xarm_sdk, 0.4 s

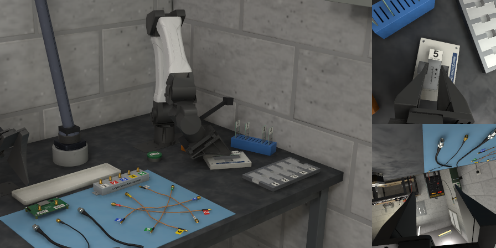R 287 -321 113, 79 22 -57, -23 97 5, 75. L 294 338 37, 28 51 -82, 87 -49 0, 25. Camera 1445 -856 695, -70 63 -33, 66 75 2
right.set_servo_cartesian([287.5, -321.0, 113.2, 174.8, 55.2, -170.9])
right.set_gripper_position(850)
left.set_servo_cartesian([293.6, 337.7, 37.4, -179.8, -35.4, 60.8])
left.set_gripper_position(284)

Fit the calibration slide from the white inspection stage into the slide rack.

left.set_servo_cartesian([289.5, 349.5, 67.5, -190.2, -28.8, 79.3])
left.set_gripper_position(242)
